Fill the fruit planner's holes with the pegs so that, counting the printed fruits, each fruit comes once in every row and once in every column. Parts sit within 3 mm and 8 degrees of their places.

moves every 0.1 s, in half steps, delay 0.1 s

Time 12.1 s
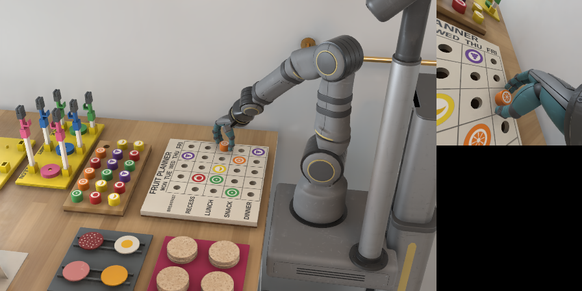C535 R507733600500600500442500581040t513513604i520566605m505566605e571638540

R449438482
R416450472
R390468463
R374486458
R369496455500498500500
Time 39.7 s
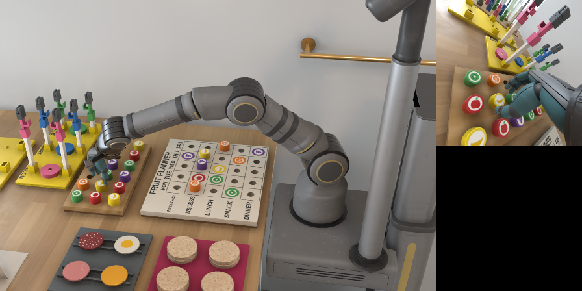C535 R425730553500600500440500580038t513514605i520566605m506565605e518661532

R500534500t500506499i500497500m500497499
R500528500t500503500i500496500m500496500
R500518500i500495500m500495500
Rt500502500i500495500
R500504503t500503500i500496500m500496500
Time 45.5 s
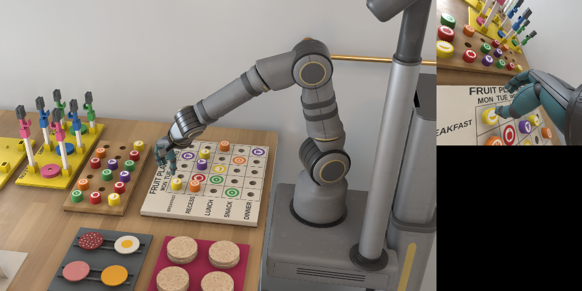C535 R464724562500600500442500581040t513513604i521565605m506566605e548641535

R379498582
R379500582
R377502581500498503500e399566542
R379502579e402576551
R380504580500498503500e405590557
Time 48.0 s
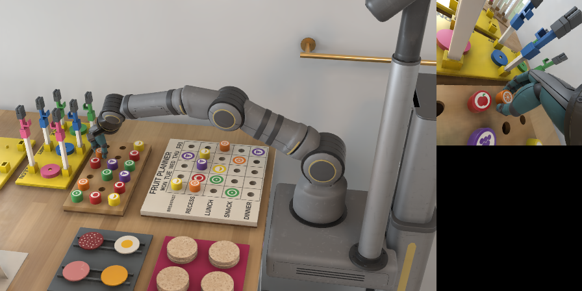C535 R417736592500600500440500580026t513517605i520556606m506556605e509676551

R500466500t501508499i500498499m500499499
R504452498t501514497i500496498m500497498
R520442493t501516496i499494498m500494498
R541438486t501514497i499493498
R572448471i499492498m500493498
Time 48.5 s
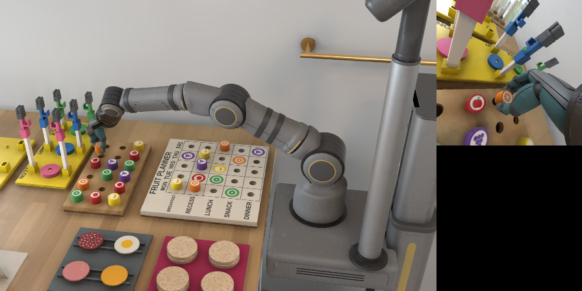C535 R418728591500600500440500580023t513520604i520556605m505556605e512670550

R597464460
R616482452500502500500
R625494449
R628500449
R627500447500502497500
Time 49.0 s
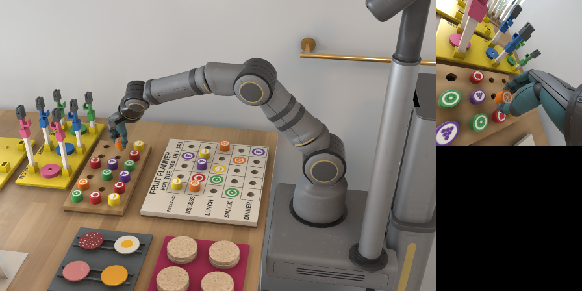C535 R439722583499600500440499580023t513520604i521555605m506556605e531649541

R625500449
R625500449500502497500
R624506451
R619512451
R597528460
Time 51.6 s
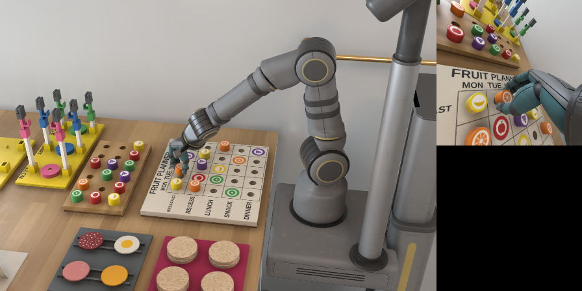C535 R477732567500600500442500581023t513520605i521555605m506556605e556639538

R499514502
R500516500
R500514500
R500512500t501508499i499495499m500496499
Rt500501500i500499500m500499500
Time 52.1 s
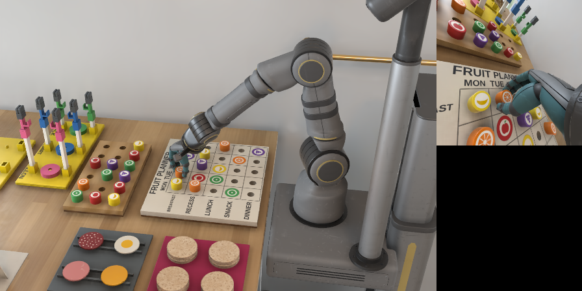C535 R477735567500600500442500581023t513520605i521555605m506556605e554639537

R499502502t500499500i500501500m500501500
Rt500499500i500502500m500502500
Rt500498500i500502500m500502500
Rt500498500i500503500m500503500
Rt500493500i500508500m500508500
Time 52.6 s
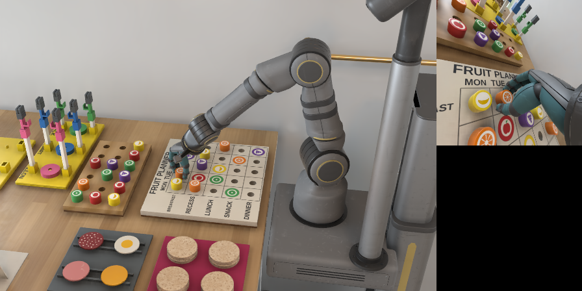C535 R477736567500600500442500581028t513517605i521558606m506558605e554639537

Rt500495500
hold
Ri499502500
hold
R500486500
R499470502
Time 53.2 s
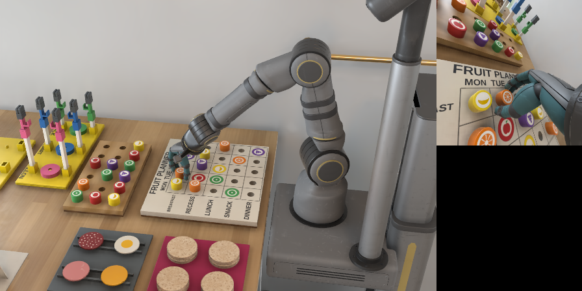C535 R477736567500600500442500581041t513512605i520566606m506566605e554639537

R484450501
R467438500
R434444498
R402458497500498500500
R380478497
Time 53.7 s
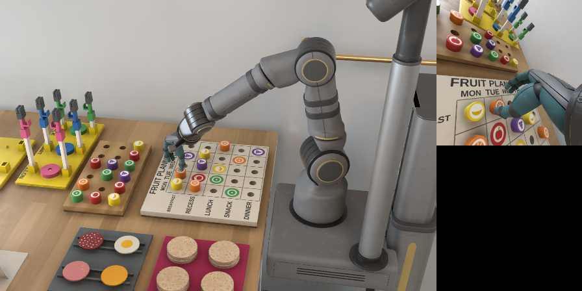C535 R470726567500600500442500581041t513512605i520566606m506566605e553639537

R370492497
R368498496500498503500
R368500496
R372504497500498503500
R377508498
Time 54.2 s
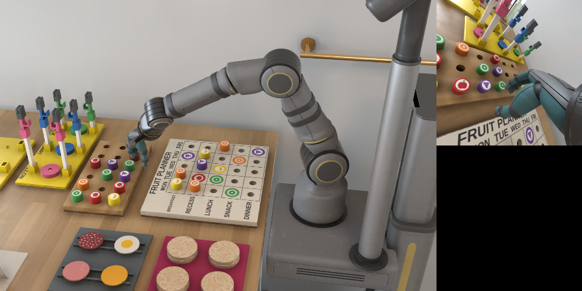C535 R444724566500600500441500580041t513512605i520566606m506566605e531649536

R398518499
R426526499
R457528500
R479522502
hold
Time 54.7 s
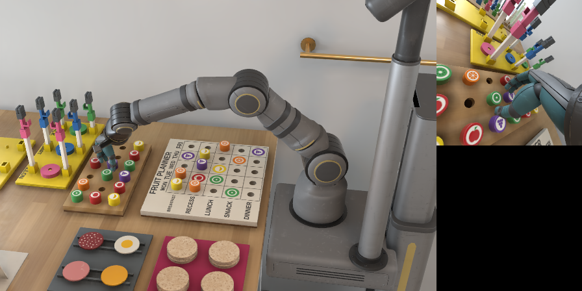C535 R427728565500600500440500580041t513512605i520566606m506566605e519659537

hold
R502502501500498500500
hold
hold
hold
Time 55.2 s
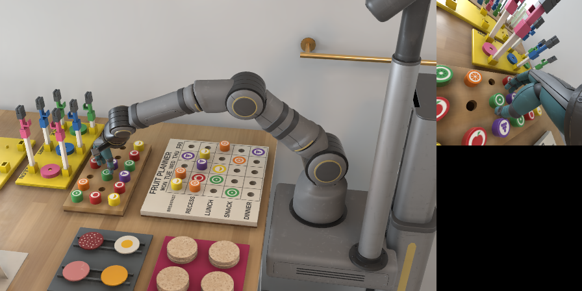C535 R426729565500600500440500580041t513512605i520566606m506566605e519659537

hold
R499510502t500503500i500498500m499498500
R499522502t500505500
R499532502t500509499i500496499m500496499
R500534500t500502500i500498500m500499500
R502526501t500506499i500496499m500496499
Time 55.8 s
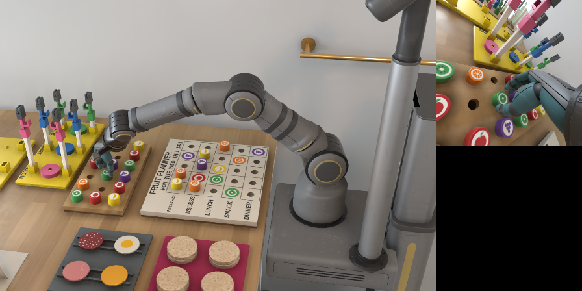C535 R426734565500600500439500580031t513518604i520562605m505563605e518661536

R502518501t500503500i500496500m500496500
Rt500504500i500496500m500496500
R499504502t499500500i500496500m500496500
Rt500498500i500501500m500496500
R499500502t500501500i501500500m500501500
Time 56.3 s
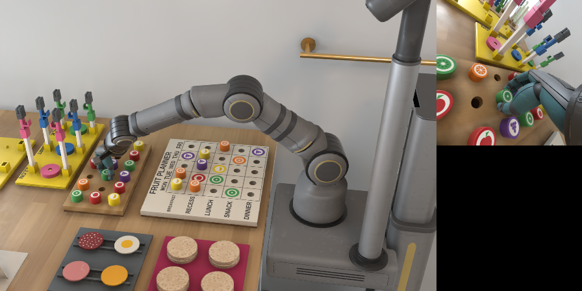C535 R426736565500600500440500580026t513519604i520559605m505558605e517661536

R500492500t501508499i500498500m500499500
R502482501t501513497i499495499m500497499
R502466501t501509498
R503454502t500509498i499494499m500494498
R520442507
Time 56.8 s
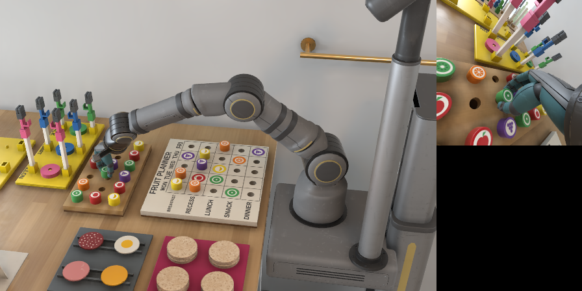C535 R426732565500600500440500580024t513522604i520559605m505558605e518660536

R543438512
R577448520500502500500t500510498
R604466528
R623484532t501512497i500494498m500494498
R631494538500502500500t501513496i499493498
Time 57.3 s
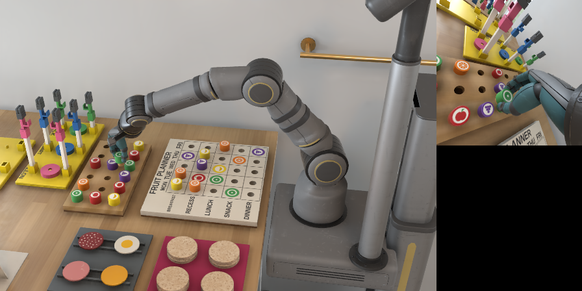C535 R441723569499600500440499580023t512522604i520558605m505558605e532648537

R632498537498502499500
R632500537
R631506535498502499500t501513497
R625512533
R604528528
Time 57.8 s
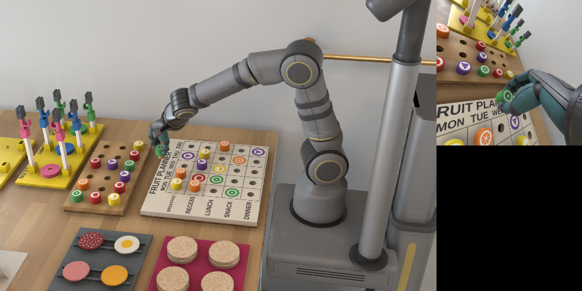C535 R469723577499600500441499581023t512522604i520558605m506558605e553639539

R577540520500502497500
R543546512
R518540506
R506528502
R500516503
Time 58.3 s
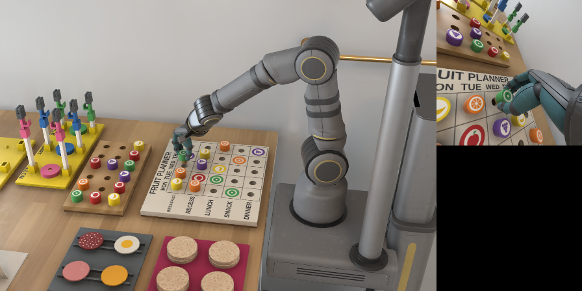C535 R479731579500600500442500581023t512522604i520558605m506558605e557639539

hold
hold
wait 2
R498502499
R498506499
R498510499
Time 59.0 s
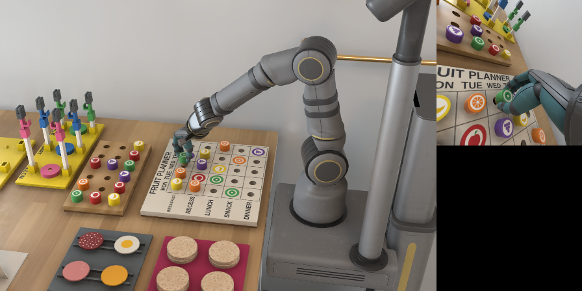C535 R479732580500600500442500581023t512522604i520558605m506558605e556639539

R498512499
R500514500
R500514500
R500514500
R500514500t501511497i500495499
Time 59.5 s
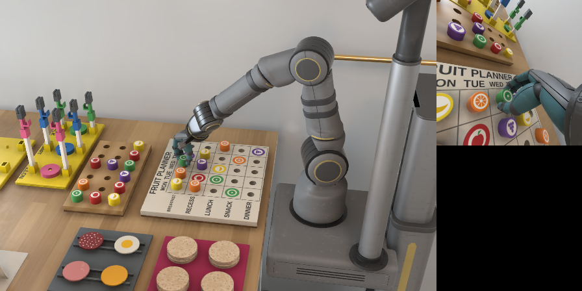C535 R479734579500600500442500581023t512522604i520558605m506558605e554639539

R499510502t500505499i500498499m500498499
R499504502t500499500i500501500m500501500
Rt500499500m500501500
Rt500498500i500502500m500502500
Rt500498500i500502500m500502500
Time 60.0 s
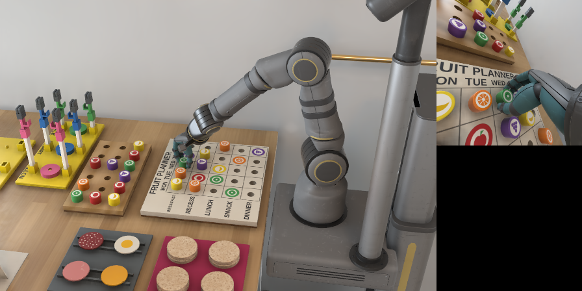C535 R479736579500600500442500581026t512520604i520559605m506559605e553639539

Rt500495500i500505500m500504500
Rt500493500i500506500m500506500
hold
hold
R500482500
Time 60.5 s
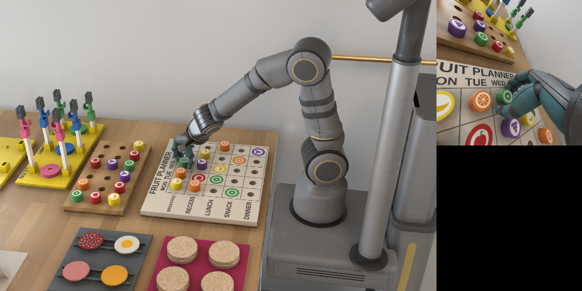C535 R479736579500600500442500581039t512513604i520566605m506565605e553639539

R497464500
R480444500
R459438502
R423448503
R393464503500498500500
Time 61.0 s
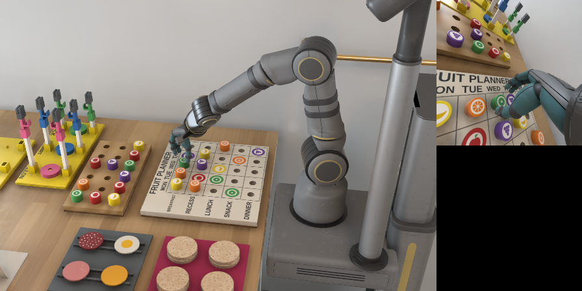C535 R475727579500600500442500581041t512512604i520566605m506566605e555639539

R373482503
R366494502
R364498501
R364500501502498501500
R364500501e400566520
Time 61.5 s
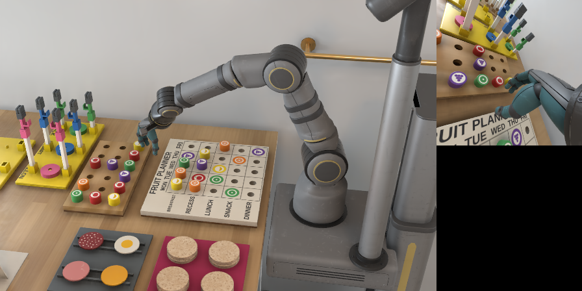C535 R449724579501600500441501581041t512512604i520566605m506566605e534647540

R366502502e402578524
R370504503500498503500
R378510503
R402518501
R429526502
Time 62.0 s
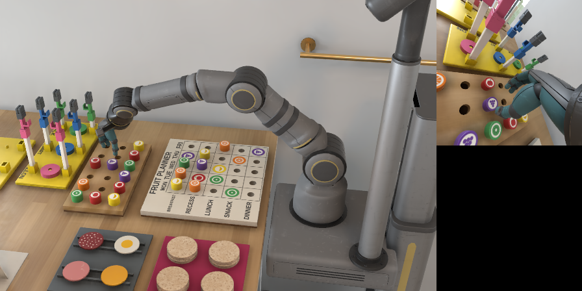C535 R423725579501600500440500580041t512512604i520566605m506566605e514666544

R460526503
R480522503
hold
hold
hold
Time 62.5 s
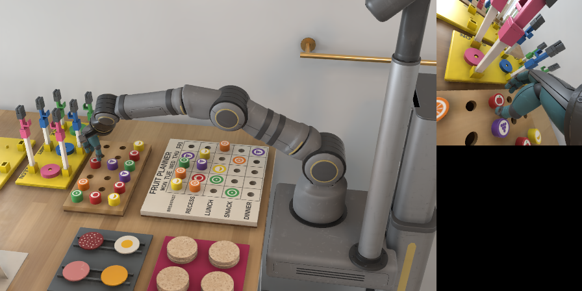C535 R415729579500600500440500580041t512512604i520566605m506566605e510673545

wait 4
R502500501
hold
hold
R502498501
hold
hold
hold
R500510500t501503500i500499500
R500522500t501507499i500497500m500498500
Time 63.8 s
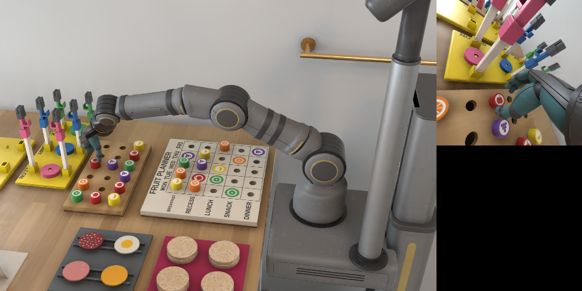C535 R416729580500600500440500580041t512512604i520566605m506566605e510672545

R501532498t501502500i500499500m500499500
R502534501t500506500i500497500m500497500
R502528501t500501500i500498500m500498500
R502518501t500503500i500496500m500496500
R500508500t500503500i500496500m500496500
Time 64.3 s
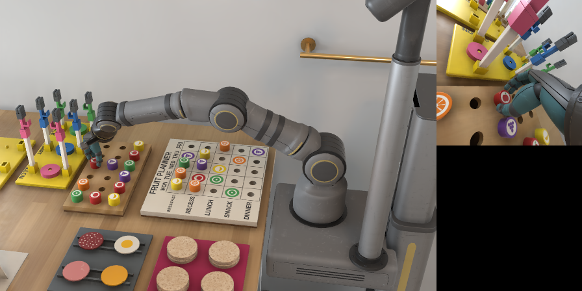C535 R416735579500600500440500580032t513518604i520563605m506563605e510674545

Ri500496500m500496500
Rt500503500i500496500m500496500
Rt500499500i500501500m500496500
R502492501m500498500
R502482501t500505499i499498500
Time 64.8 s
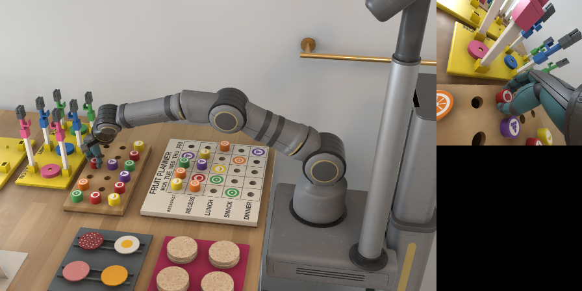C535 R416736579500600500440500580027t513519604i520560605m506558605e509674545

R502466501t501511498i499495499m500498499
R503454502t500508498
R521442508t500505499i500497499
R547436517t500506499
R583446532t501508499i500496500m500496499
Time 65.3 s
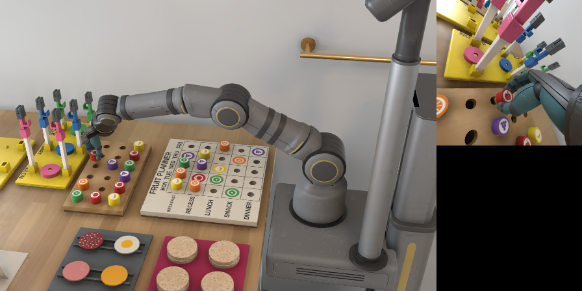C535 R418727580500600500440499580024t513521604i520559605m506558605e513668545

R612466541
R631484548498502499500t501510498i499495499
R637494550t501511497i499494498m499495498
R639500551t501512497m499494498
R639502551t501513497i499493499m500493498
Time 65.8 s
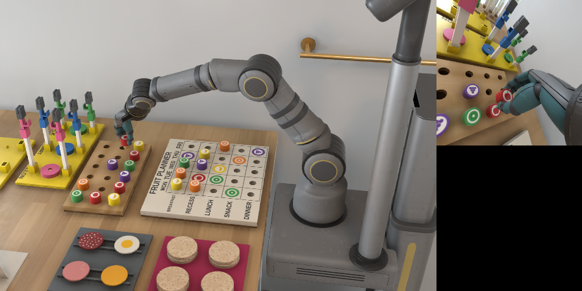C535 R443722590499600500440499580023t513522604i520558605m505558605e531649545

R639502551500502497500m500493498
R640502550
R637504550
R631510548
R610526540500502500500
